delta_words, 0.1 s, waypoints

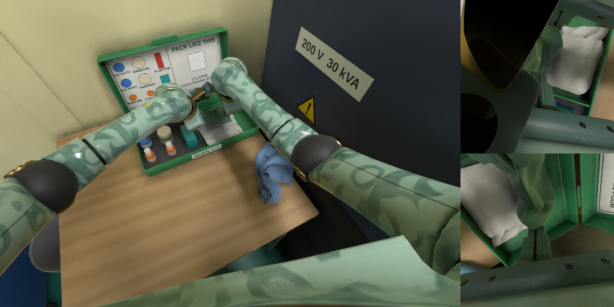R -10 516 538, -4 90 43, -32 -41 85, 2. L -100 511 498, 18 79 59, 42 48 -77, 3. Base. Head -11 56. Camera 617, 0 83 56, 100 0 0

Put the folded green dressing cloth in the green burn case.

R right 5 down 7 near 8 tipnear 2 ccw 2 tipright 2 open 2 L right 4 down 8 near 7 cw 1 tipleft 1 open 2 B500500500 E505499
